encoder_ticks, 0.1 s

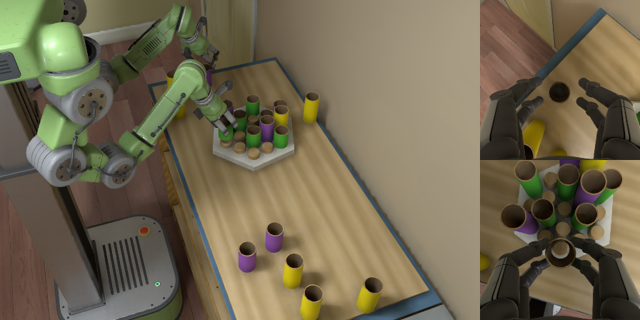R joints -26 -35 68 88 135 121 -125, 456 -32 121, 39 12 -91, 32 -95 1, 30, tips 18 -22 146, 18 24 146, -18 23 146, -18 -21 146. L joints 4 -26 60 91 118 127 -104, 487 300 129, 35 31 -89, 67 -74 1, 56, tips 18 36 146, 18 -36 147, -18 -36 147, -18 37 147. Torso joints 672. Base. Camera 146 -1099 1165, 22 64 -74, 95 -32 0
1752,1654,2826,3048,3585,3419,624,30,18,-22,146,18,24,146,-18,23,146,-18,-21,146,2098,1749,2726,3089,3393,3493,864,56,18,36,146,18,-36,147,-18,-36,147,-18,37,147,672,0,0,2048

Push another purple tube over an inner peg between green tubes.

1756,1658,2813,3049,3597,3405,631,15,18,-14,143,18,10,142,-18,11,142,-18,-9,142,2097,1750,2715,3092,3401,3479,874,56,18,36,146,18,-36,147,-18,-35,147,-18,36,147,672,0,0,2048
